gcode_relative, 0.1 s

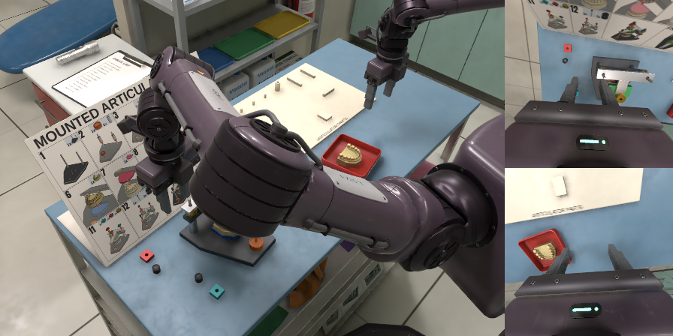R 528 -121 117, 0 0 -100, 27 -96 0, 73. L 394 477 158, 0 0 -100, 44 -90 0, 41. Base. Camera -143 589 791, 62 -32 -72, -44 -90 1

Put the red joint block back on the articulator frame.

T2 G91 G1 X1.4 Y17.4 Z-13.0
